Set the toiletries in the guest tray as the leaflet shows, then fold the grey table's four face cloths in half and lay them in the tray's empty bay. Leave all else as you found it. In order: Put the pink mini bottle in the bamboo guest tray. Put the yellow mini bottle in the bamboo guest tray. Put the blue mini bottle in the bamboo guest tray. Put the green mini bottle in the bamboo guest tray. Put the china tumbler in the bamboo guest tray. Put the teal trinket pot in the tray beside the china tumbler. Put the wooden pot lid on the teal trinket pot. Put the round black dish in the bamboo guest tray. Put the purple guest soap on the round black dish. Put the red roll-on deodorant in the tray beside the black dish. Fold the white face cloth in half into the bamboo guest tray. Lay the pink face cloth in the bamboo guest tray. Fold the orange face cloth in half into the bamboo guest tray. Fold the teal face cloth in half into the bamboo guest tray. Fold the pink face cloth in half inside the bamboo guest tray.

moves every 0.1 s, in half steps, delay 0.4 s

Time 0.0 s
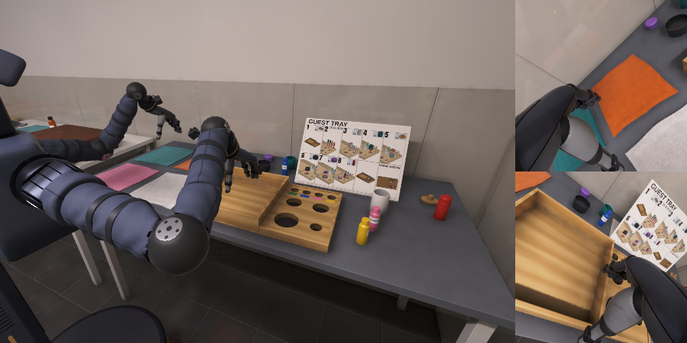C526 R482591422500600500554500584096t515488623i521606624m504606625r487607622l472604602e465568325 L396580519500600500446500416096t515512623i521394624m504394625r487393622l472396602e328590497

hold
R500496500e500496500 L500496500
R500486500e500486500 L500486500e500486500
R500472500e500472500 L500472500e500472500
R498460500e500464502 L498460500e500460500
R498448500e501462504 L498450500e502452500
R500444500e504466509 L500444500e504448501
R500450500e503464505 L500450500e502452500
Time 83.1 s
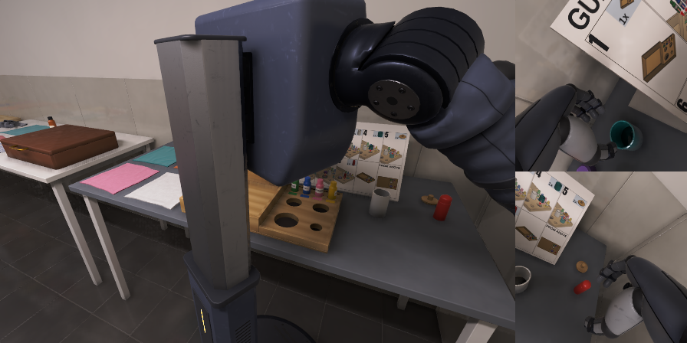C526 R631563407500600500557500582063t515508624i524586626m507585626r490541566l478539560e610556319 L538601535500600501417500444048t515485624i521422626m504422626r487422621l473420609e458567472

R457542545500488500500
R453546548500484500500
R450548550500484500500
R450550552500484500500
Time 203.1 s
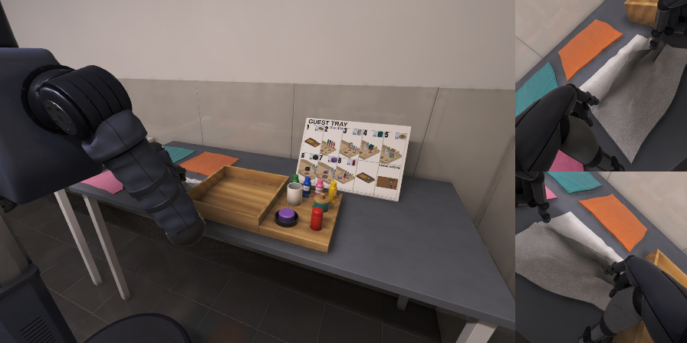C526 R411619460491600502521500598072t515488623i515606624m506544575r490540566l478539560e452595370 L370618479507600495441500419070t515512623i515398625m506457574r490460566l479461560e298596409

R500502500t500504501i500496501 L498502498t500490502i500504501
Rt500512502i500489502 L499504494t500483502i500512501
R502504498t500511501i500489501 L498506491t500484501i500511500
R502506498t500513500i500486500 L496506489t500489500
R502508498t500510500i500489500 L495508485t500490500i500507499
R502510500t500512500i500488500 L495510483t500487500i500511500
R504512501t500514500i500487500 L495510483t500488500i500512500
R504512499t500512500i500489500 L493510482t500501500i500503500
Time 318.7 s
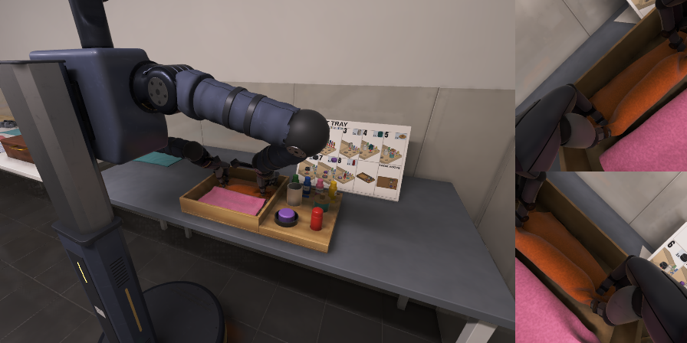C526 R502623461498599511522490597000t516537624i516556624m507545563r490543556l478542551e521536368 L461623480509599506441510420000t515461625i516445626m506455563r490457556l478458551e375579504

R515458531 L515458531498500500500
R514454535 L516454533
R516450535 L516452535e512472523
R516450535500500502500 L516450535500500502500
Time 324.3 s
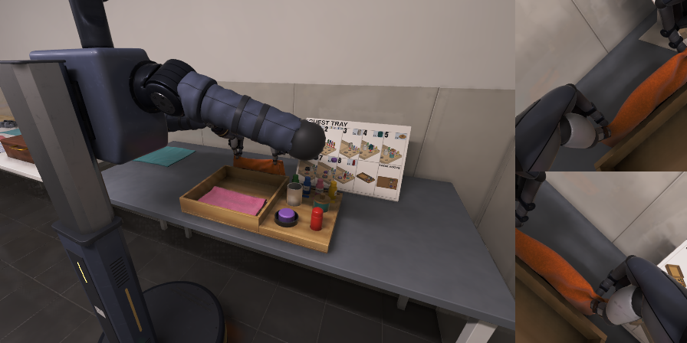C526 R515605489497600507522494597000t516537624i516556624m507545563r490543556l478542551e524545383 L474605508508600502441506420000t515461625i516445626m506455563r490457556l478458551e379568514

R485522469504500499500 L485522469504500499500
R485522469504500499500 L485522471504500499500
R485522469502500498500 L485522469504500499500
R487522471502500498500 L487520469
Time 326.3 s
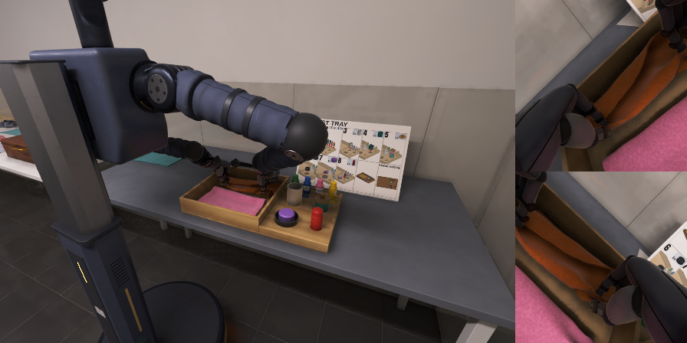C526 R502623461500599514521487597000t516538624i516556624m507545563r490543556l478542551e520537365 L461623480511599509441513420000t515461625i516445626m506455563r490457556l478458551e374581502

hold
Lt502479492
R500498500t500507497i501493497m500500502r500500502l500499501 L500498502t501488495i502512495m500501503r499501502l500501501
R502498502t499494500i500506500m500499507r500499504l501498503 Lt501505499i500496499m500502507r500501503l501502506
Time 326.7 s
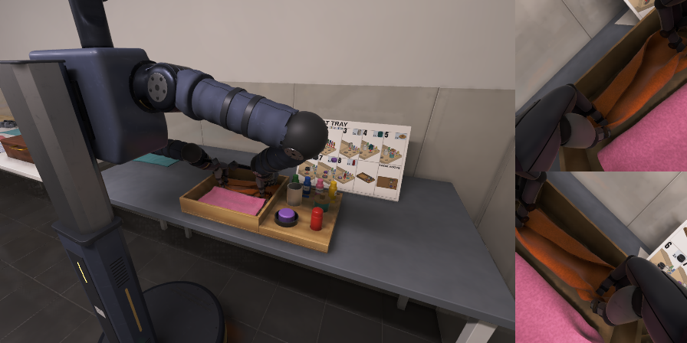C526 R501624459499599514521487597000t516538624i516556624m507545563r490543556l478542551e520536365 L460624478510599509441513420000t515461625i516445626m506455563r490457556l478458551e374582501

R501498504t499485501i499514501m500499506r500499506l501498507 L499498504t501516499i499482500m500501507r500503508l501502505
R501498504t499484501i499516501m499499508r500499504 L501498504t500518499i499482499r500501505
R502494502t499487501 L501494504t500516499i499485499m500500502l500500502
R502490502t500495500i500504500m500499504r500500502l500500502 L502490502t500507500i500495499m500500502r500500502l500500502
R501486504m500500502l500500502 L501486504t500501500m500500504e506492509
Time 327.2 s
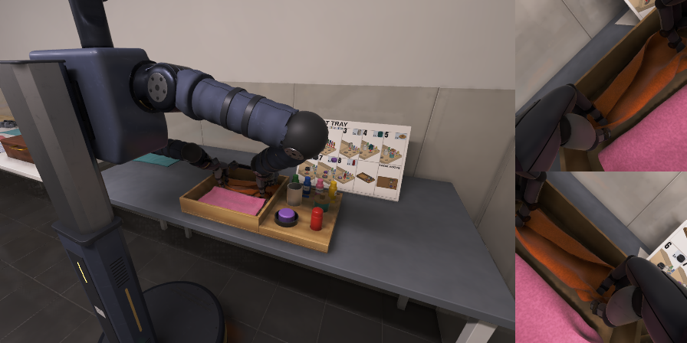C526 R502624460500599514521487597006t515532624i516562624m507544568r490541560l479540554e520536365 L460624478510599509441513420001t515465625i516441626m506457569r490458559l479461555e374582501

R501484504r500500502 L501484504i500501500r500500502l500500502
R503484505r500500502 L503484505r500500502
R503480507 L503480507l500500502
R502474509500500502500r500499501 L502474509498500500500
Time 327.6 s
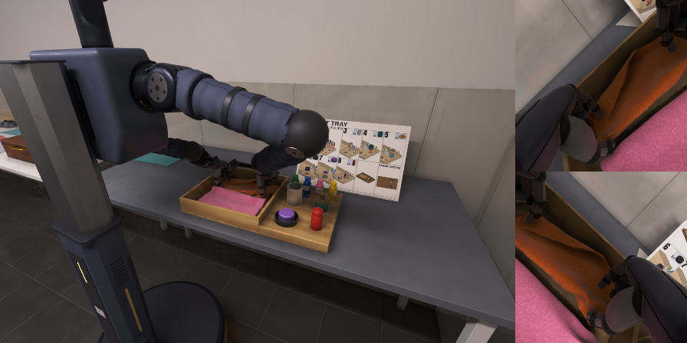C526 R502622460500599514521487597022t515521624i515573625m506543574r490541563l479539559e520535365 L461622479510599509441513420023t515480624i515427625m506456572r490459564l478461557e374581502

R504466511498500502500r500499501 L504466511496500499500
R506462513497500504500 L506464513496500499500
R506464513497500504500 L506464513
R504470511 L504470511498500500500
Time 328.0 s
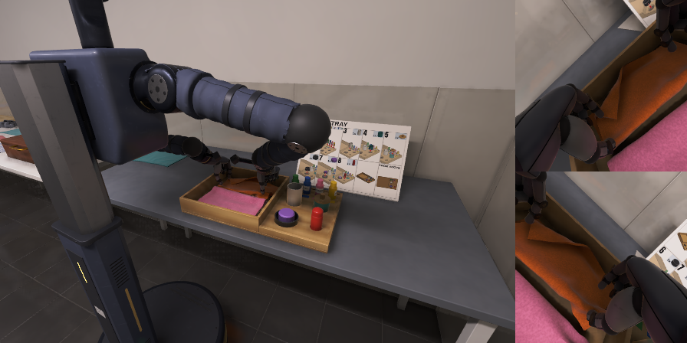C526 R503618462499599514521487597022t515521624i515573625m506543574r490541565l479539560e521532366 L461617481511599508441513420022t515479624i515427625m507456574r490459566l478461560e375580504

R502478509498498502500 L503478507e506488511
R501488504 L502488502498500500500
R500496502500500500500
L500498500
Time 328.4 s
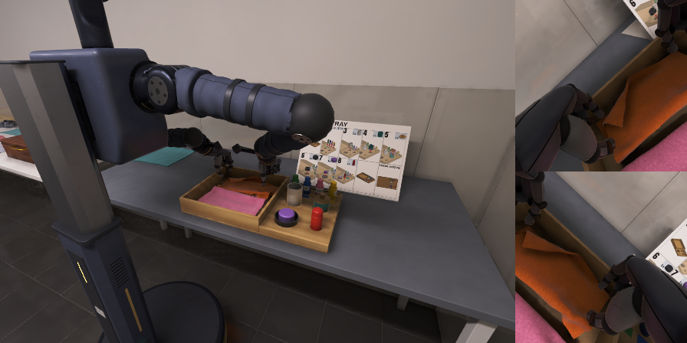C526 R504610464497599512521489597022t515521624i515573625m506543574r490540566l479539560e522528367 L463610483511599506441511420022t515479624i515427625m507456574r490459566l478461560e376578506

hold
L500500500
hold
hold
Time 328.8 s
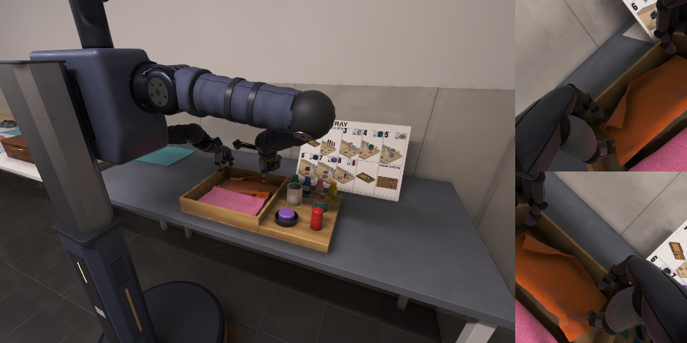C526 R504609465497599511521490597022t515521624i515573625m506543574r490540566l479539560e522527367 L463609483511599505441511420022t515479624i515427625m507456574r490459566l478461560e377576507

hold
hold
hold
hold
hold
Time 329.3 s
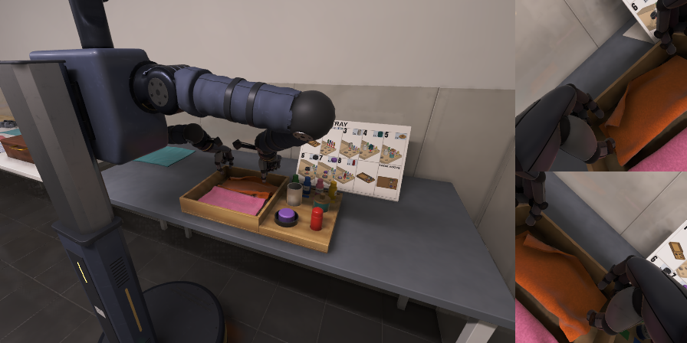C526 R504609465497599511521490597022t515521624i515573625m506543574r490540566l479539560e522527367 L463609483511599505441511420022t515479624i515427625m507456574r490459566l478461560e377576507

hold
Lt500502500i500498500
L500502500498500502500t500511500i500490500
L502506500493500503500t500519500i500482500
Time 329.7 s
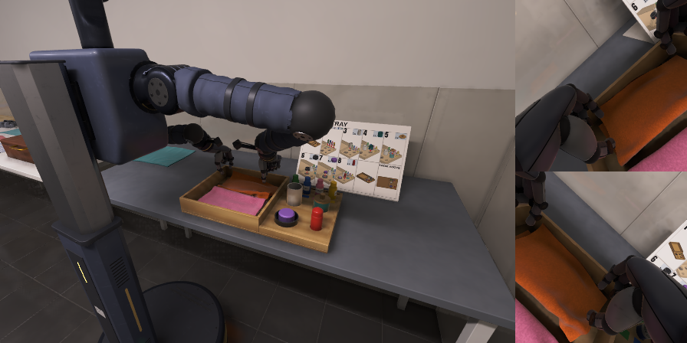C526 R504609465497599511521490597022t515521624i515573625m506543574r490540566l479539560e522527367 L463609483511599505441511420022t515479624i515427625m507456574r490459566l478461560e377576507

L504508501491500504500t500525500i500476500
L504510503489500504500t500520500i500481500
L502510502489500504500t500515499i500487499
L502510500489500504500i500494499
L502510500489500504500
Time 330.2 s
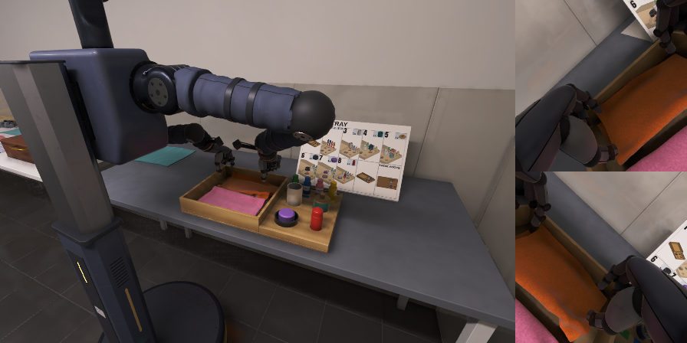C526 R504609465497599511521490597022t515521624i515573625m506543574r490540566l479539560e522527367 L463610483509600500441505420054t515500625i515406626m506456574r490459566l478461560e377577506

L502510500491500504500
L502510500491500504500
L504510501489500504500
L504510501489500504500
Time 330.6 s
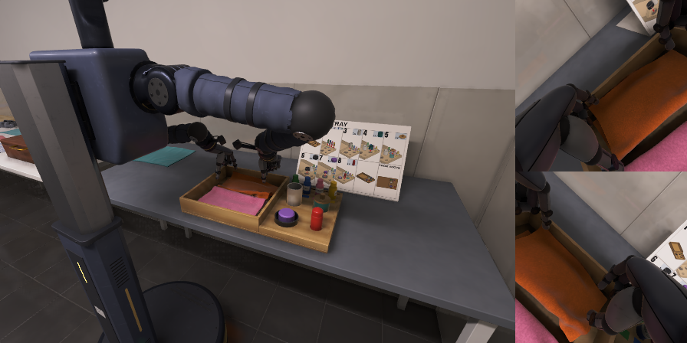C526 R504609465497599511521490597022t515521624i515573625m506543574r490540566l479539560e522527367 L464612483505600492441497420069t515511624i515396624m506456574r490459566l478461560e376577506

L502510500489500504500
L502510500489500504500
L502510500491500504500
L504510501491500504500
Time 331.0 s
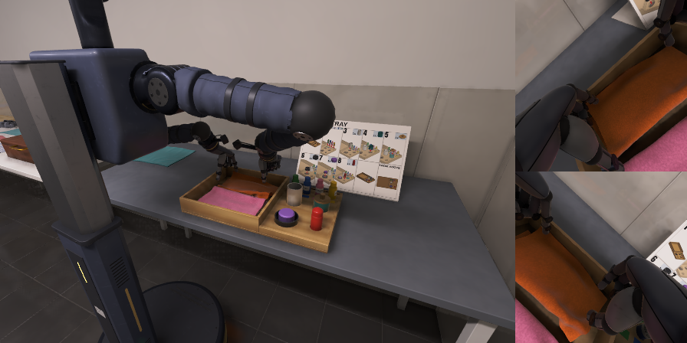C526 R504609465497599511521490597022t515521624i515573625m506543574r490540566l479539560e522527367 L464614483502599486441490420069t515511623i515396624m506456574r490459566l478461560e376578505

L504510503489500504500
L502510502489500504500
L502510500489500504500
L504512501491500504500
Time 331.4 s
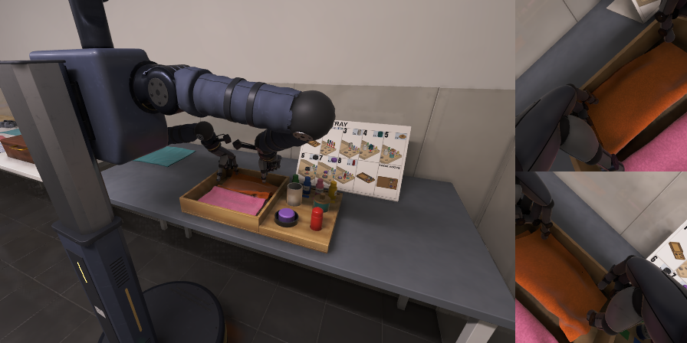C526 R504609465497599511521490597022t515521624i515573625m506543574r490540566l479539560e522527367 L465616483499598478441482421069t515511623i515396624m506456574r490459566l478461560e376578505

L502512500493500503500
L502512500496500501500
L500512502498500502500
R500498500 L500510500e500496502
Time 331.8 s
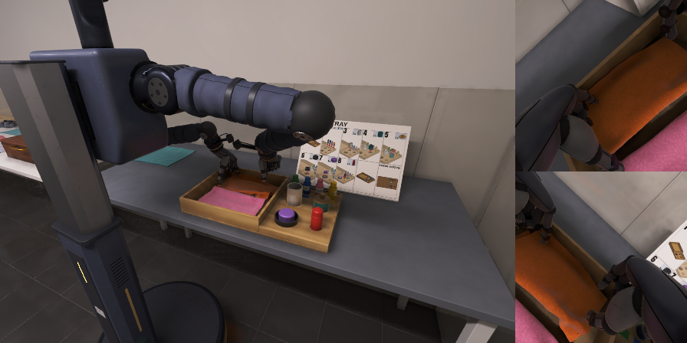C526 R504609465497599511521490597022t515521624i515573625m506543574r490540566l479539560e522527367 L465619483496596471442474423069t515511623i515396624m506456574r490459566l478461560e377578504

L500510500
L500512502
L500512502
hold
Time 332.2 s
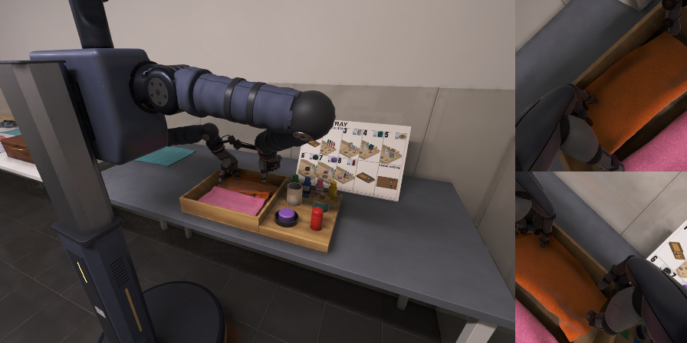C526 R504609465497599511521490597022t515521624i515573625m506543574r490540566l479539560e522527367 L466621483495595469442472423069t515511623i515396624m506456574r490459566l478461560e377579504

Li500499500
hold
Li500498499
L498502500
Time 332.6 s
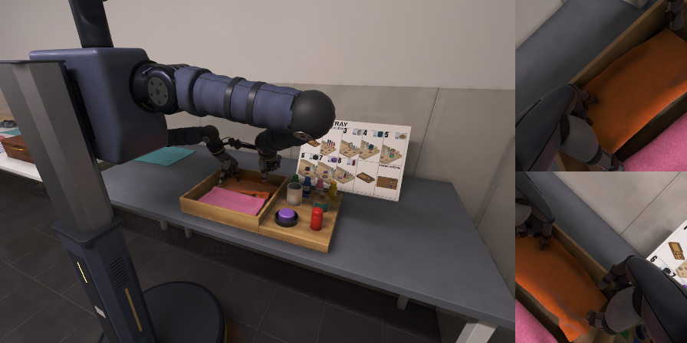C526 R504609465497599511521490597022t515521624i515573625m506543574r490540566l479539560e522527367 L466623483495595469442472423069t515511623i515397625m506456574r490459566l478461560e376579504

R500500500 L495502495i500497499
L494502491i500496499
L492502488
L492502490i500499500
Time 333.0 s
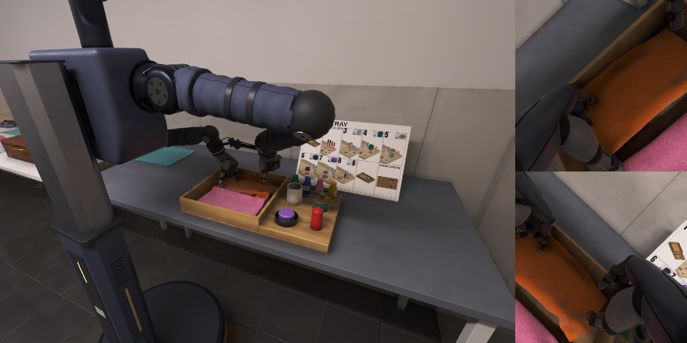C526 R504609465497599511521490597022t515521624i515573625m506543574r490540566l479539560e522527367 L466623483495595469442472423068t515511623i515398625m506456574r490459566l478461560e376579504

L492502490
L492502488i500504501
L492502488
L492502490i499504501
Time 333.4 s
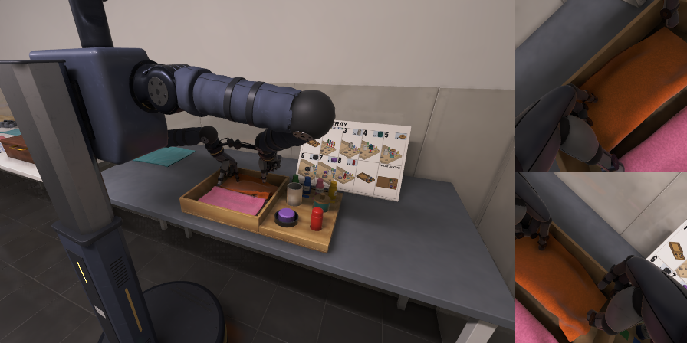C526 R504609465497599511521490597022t515521624i515573625m506543574r490540566l479539560e522527367 L464623481495595469442472423072t515511623i515392623m506456574r490459566l478461560e375579503

L493502493
hold
hold
Li500499500
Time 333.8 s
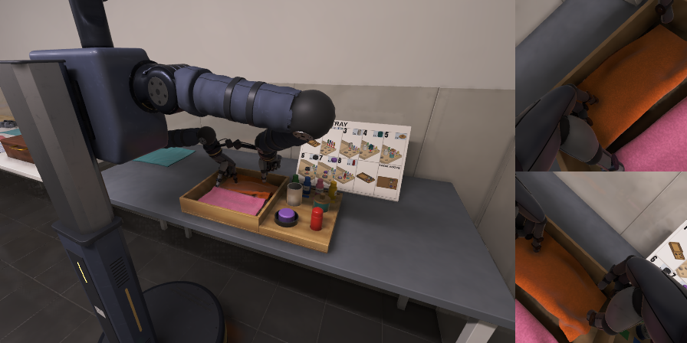C526 R504609465497599511521490597022t515521624i515573625m506543574r490540566l479539560e522527367 L463623480496595469442473423069t515511623i515397624m506456574r490459566l478461560e375580503

hold
L497502495i500498499
L494502491
L492502488
L492502488
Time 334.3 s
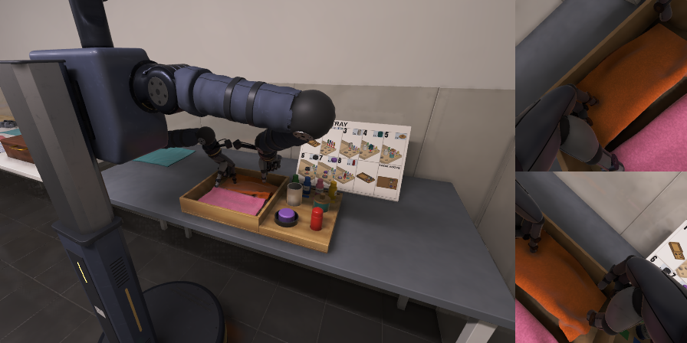C526 R504609465497599511521490597022t515521624i515573625m506543574r490540566l479539560e522527367 L463623479495595469442473423069t515511623i515397625m506456574r490459566l478461560e374580503

L492502488
L492502488
L492502488
L492502488
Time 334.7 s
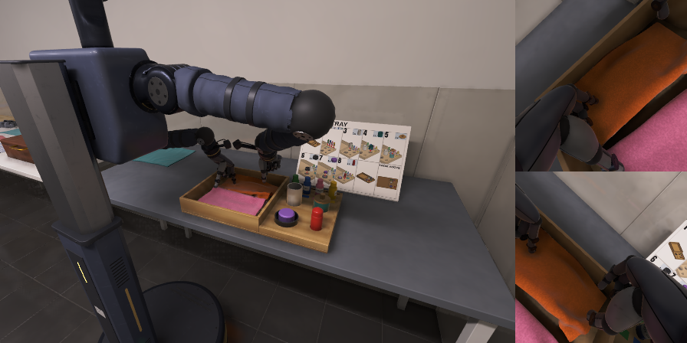C526 R504609465497599511521490597022t515521624i515573625m506543574r490540566l479539560e522527367 L462623478495595469442473423069t515511623i515396624m506456574r490459566l478461560e374581502

L490502488
L490502488
L492502488
L492502488i500499499
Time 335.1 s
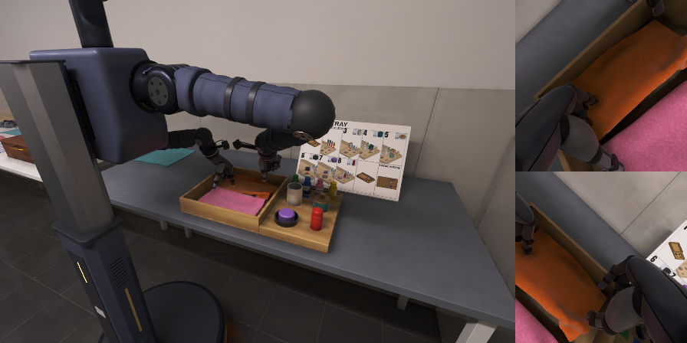C526 R504609465497599511521490597022t515521624i515573625m506543574r490540566l479539560e522527367 L460623476496595469442473423069t515511623i515396624m506456574r490459566l478461560e373582502

hold
L497502495i501499499
Li501499499
hold
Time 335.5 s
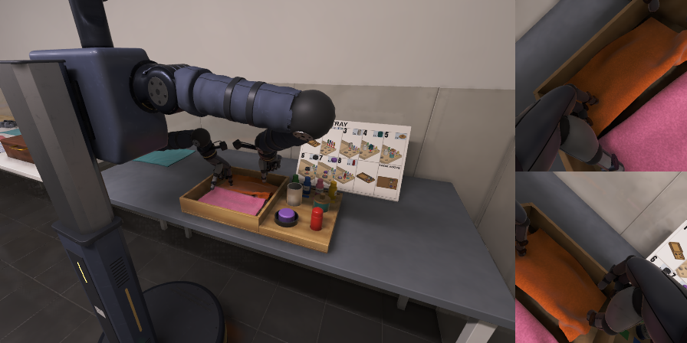C526 R504609465497599511521490597022t515521624i515573625m506543574r490540566l479539560e522527367 L459623474496595470442473423069t515511623i515397624m506456574r490459566l478461560e372582501

Li500498499
R502492502 L500496498i500497498
R506486503 L504490501
R507482505 L511488506i500496498
R505482505 L520488512498500500500e517488509
R505482505 L531492520i500498499
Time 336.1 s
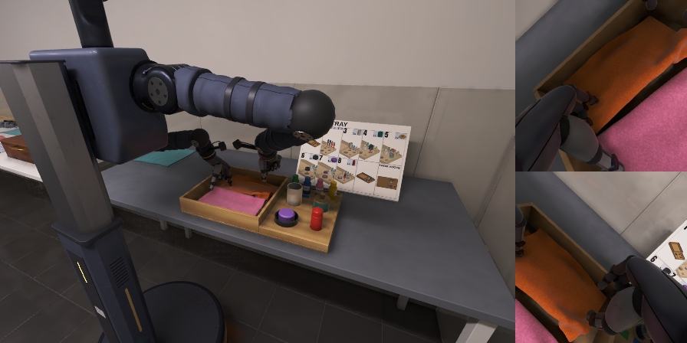C526 R504608465497599511521490597022t515521624i515573625m506543574r490540566l479539560e522527367 L458623473495595469442472423069t515511623i515396624m506456574r490459566l478461560e372583501

R505482505 L538494527i500499500
R505482505 L540496528
R505484505 L538496525
R504490503 L529502520
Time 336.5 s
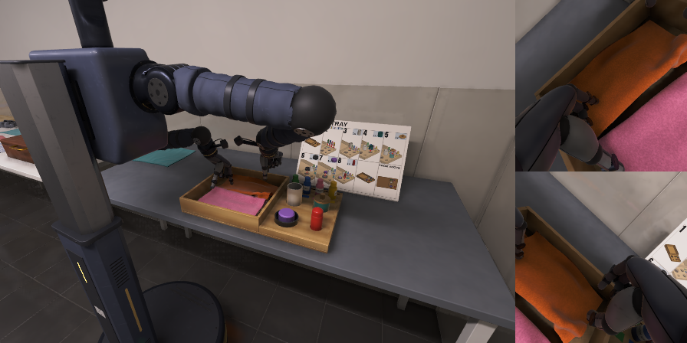C526 R505604466497599511521490597022t515521624i515573625m506543574r490540566l479539560e523524367 L462621475495595468442472423069t515511623i515397624m506456574r490459566l478461560e375580502

L518506511
L509510508
L504512503
L501512496
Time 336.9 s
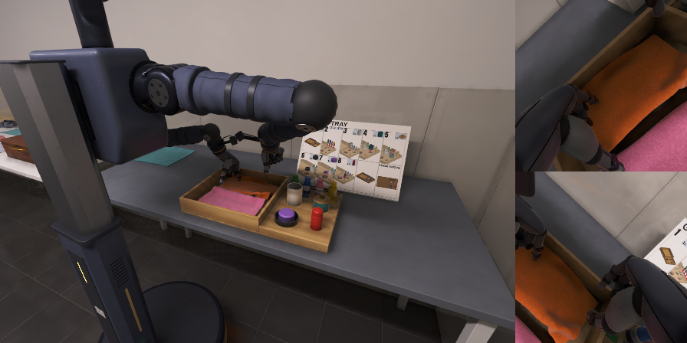C526 R506601467497599511521490597022t515521624i515573625m506543574r490540566l479539560e523522367 L469620480495595468442471424069t515511624i515396624m506456574r490459566l478461560e381578502

L497510493
L494506489
L492504486
L491502484i500502501
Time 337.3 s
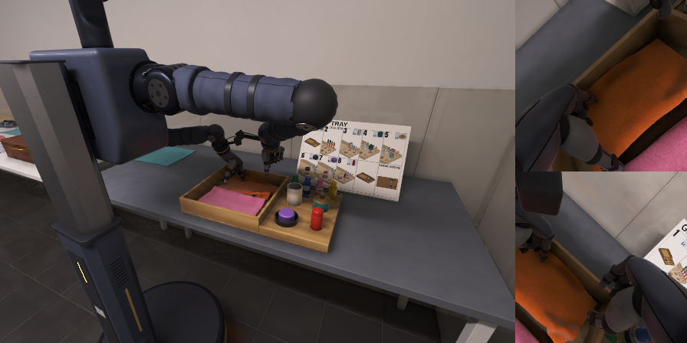C526 R506601467497599511521490597022t515521624i515573625m506543574r490540566l479539560e523522367 L471623481495595468442472423069t515511624i515396624m506456574r490459566l478461560e381578501

L489502484i500504501
L489502484i500505502
L489502484
L489502484i501505502
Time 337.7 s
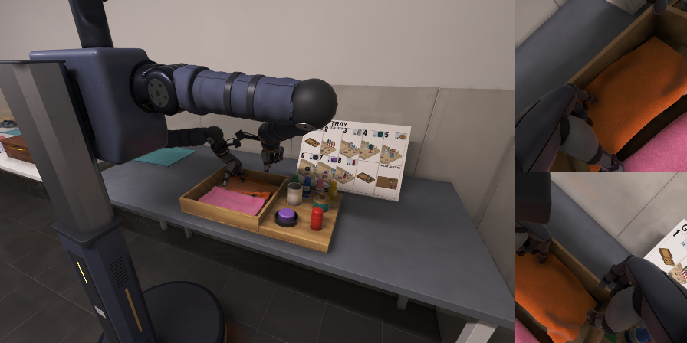C526 R506601467497599511521490597022t515521624i515573625m506543574r490540566l479539560e523522367 L470623480496595469442472423071t515511624i515393623m506456574r490459566l478461560e381579501

L488504486
L490504486i500505502e498500502
L491502484i500505502
L491502484
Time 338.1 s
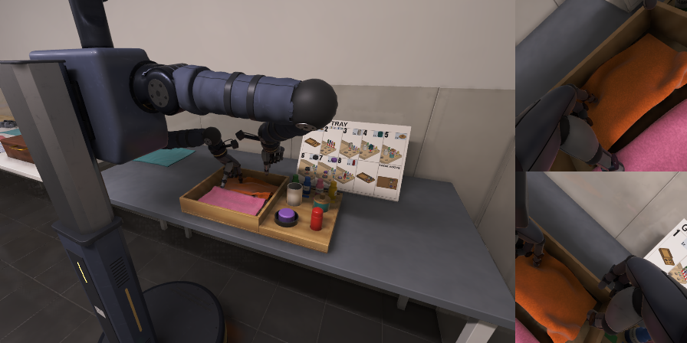C526 R506601467497599511521490597022t515521624i515573625m506543574r490540566l479539560e523522367 L468623476496595469442472423070t515511624i515394624m506456574r490459566l478461560e380580500

L491502484i500505502
L489502484
L489502484
L490502486
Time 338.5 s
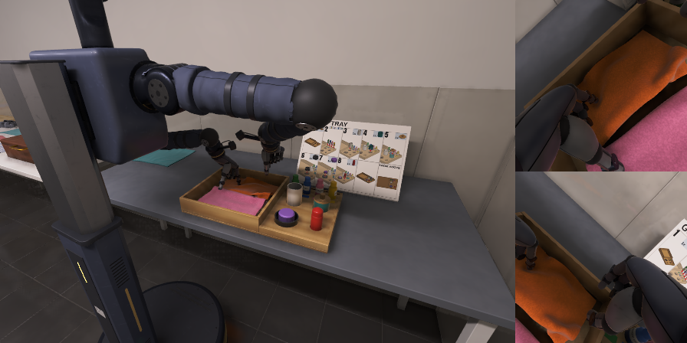C526 R506601467497599511521490597022t515521624i515573625m506543574r490540566l479539560e523522367 L467623473496595469442472423070t515511624i515396624m506456574r490459566l478461560e379581500

L492502488
L494502491
hold
hold
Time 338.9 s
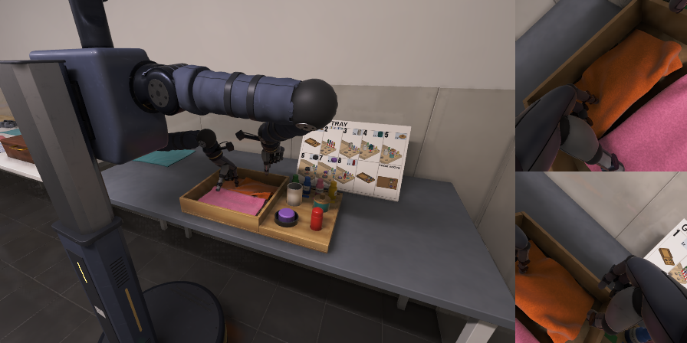C526 R506601467497599511521490597022t515521624i515573625m506543574r490540566l479539560e523522367 L465623470496595469442472423069t515511624i515396624m506456574r490459566l478461560e378582499

hold
Rt500491500i500509500 L498496500t500493501i500512501
R500498502t500488500i500512500 L496488501t500489501i500514501
L493482505t500487500i500513500
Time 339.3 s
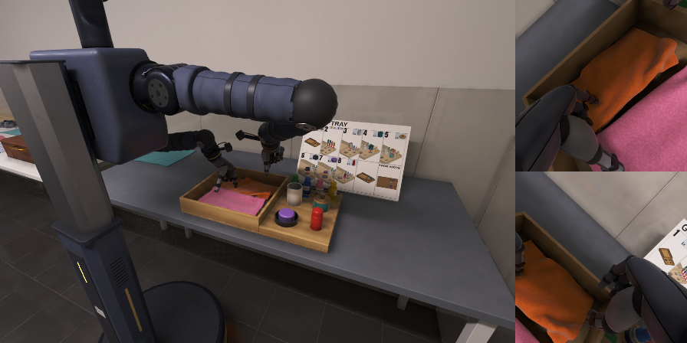C526 R506601467497599511521490597022t515521624i515573625m506543574r490540566l479539560e523522367 L464623469496595469442472423069t515511624i515396624m506456574r490459566l478461560e378582498

R497500504498500502500t500495500 L490478508t500489500i500509500
L487472514t500490500i500505500
R499500504 L484468519t500494500i500504500
R499500504 L485464524504500499500i500503500
R499500504498500502500 L487466526507500497500t500492500i500509500m500500498r500500498l501500498
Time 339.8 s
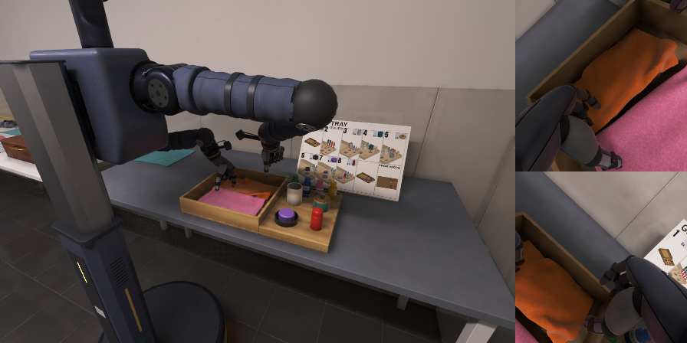C526 R506601467496599511521490597039t515510624i515584625m506543574r490540566l479539560e523523367 L463620470495595468442472423048t515497624i515412625m506456574r490459566l478461560e377582499

R499498504 L497468528511500496500t500498500i500503500m499500500r500501500l501500500
R497498506498500502500 L503474529516500493500t500501500i500498500m500500501e502482521
R497500506498500502500 L507476528518500491500
R499502504498500502500 L507476528520500491500r500500501
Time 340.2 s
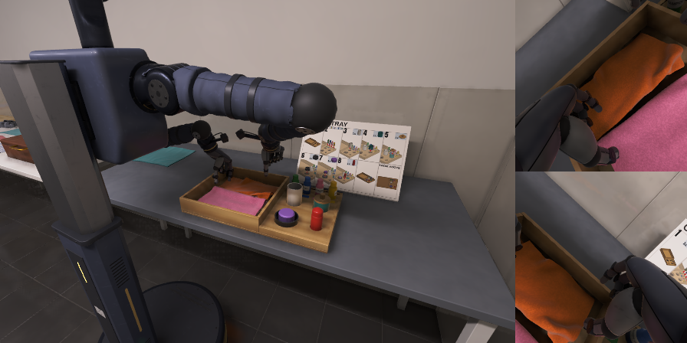C526 R506601468496599510521491597040t515509624i515585625m506543574r490540566l479539560e523525368 L460613474496595470442474423040t515491624i515416625m506456574r490459566l478461560e375580503

R500500502 L507474528520500491500t500501500
R500500502 L507476526518500491500
R497500504498500502500 L507478526518500493500
L506480523516500493500
